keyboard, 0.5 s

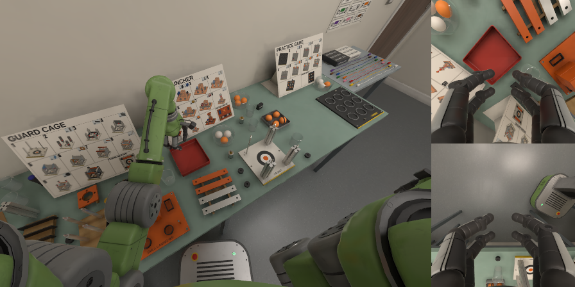R 597 544 162, 0 100 0, -85 0 -53, 29, tips 19 -23 146, 18 23 147, -18 23 147, -18 -23 147. L -154 549 400, 1 100 -1, -27 0 -96, 29, tips 18 23 146, 18 -22 147, -18 -22 147, -18 23 147. Base. Camera 734, 0 81 58, 100 0 0

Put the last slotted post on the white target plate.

L> a148 f2 s13
